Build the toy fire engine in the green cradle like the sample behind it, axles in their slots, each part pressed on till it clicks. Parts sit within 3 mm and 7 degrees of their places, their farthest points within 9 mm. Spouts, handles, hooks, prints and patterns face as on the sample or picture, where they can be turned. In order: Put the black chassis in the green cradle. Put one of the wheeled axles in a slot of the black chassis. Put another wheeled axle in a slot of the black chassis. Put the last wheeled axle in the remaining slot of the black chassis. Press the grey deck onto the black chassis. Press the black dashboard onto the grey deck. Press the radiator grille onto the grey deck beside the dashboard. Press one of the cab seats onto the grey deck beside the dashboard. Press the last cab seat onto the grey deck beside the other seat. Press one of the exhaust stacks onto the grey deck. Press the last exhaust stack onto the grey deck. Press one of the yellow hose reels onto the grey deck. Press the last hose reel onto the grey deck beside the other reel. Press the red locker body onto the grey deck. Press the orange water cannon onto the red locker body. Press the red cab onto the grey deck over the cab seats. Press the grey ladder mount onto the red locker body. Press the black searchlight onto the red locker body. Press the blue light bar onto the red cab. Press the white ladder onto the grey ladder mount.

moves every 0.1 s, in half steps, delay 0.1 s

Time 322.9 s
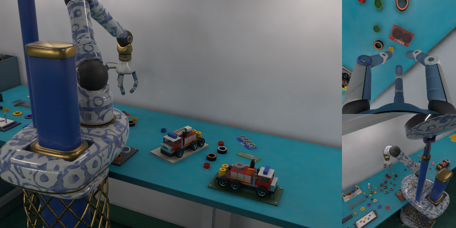C523 R446655689501600499530501596036t500474647i523513646m477513647e409544635

R396498570502464501500e464532514
R393500571502466501500e463538516
R392502570502468501500e468542521
R393512568502470501500e470548524
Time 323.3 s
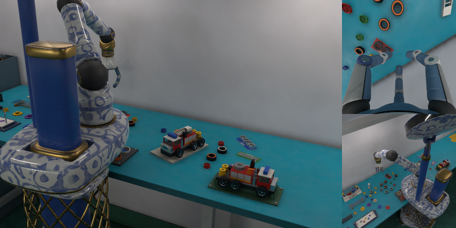C523 R424655704501600499504501600036t500474647i523513646m477513647e401551638

R393524563501474503500e472558530
R397540561501478503500
R404556556502484501500
R421568547502490501500
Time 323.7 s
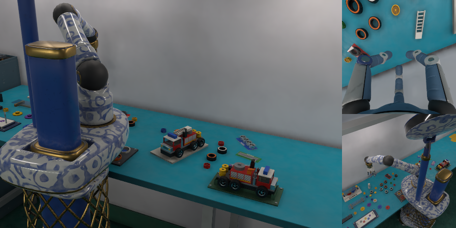C523 R401660718501600499485501599036t500474647i523513646m477513647e395563645

R438576536
R462572522
R481562512503500502500
R493546508
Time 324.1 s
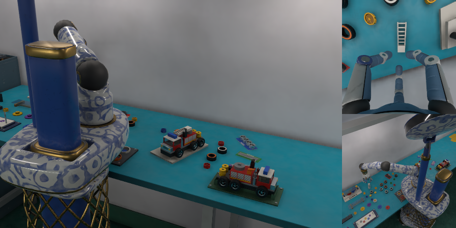C523 R387675725501600499480502598036t500474647i523513646m477513647e393580651

R498530503
R502514501
R503504499500500500500
hold
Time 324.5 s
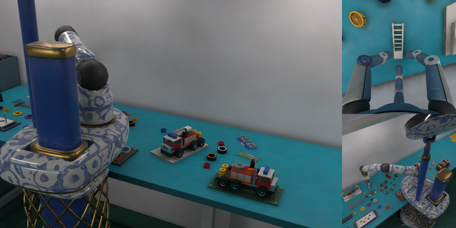C523 R386682726501600500480500598036t500474647i523513646m477513647e393585653

hold
R500508500
R499518497
R499524497
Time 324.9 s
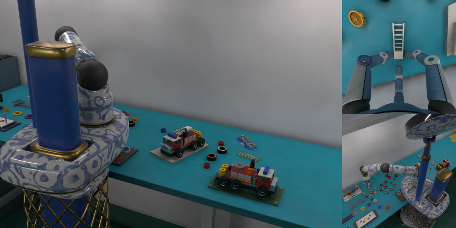C523 R386683726501600500480500598036t500474647i523513646m477513647e393585653

R499524497
R498520499
R500512500
R500506500
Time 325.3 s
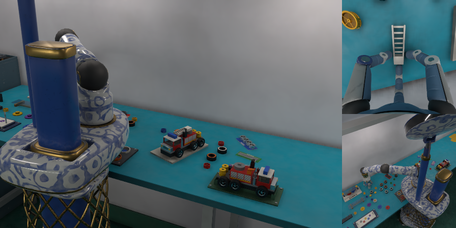C523 R386688726501600500480501598036t500474647i523513646m477513647e393588653

hold
hold
Rt500505500i496498500m504498500
hold
Rt500505500i496498500
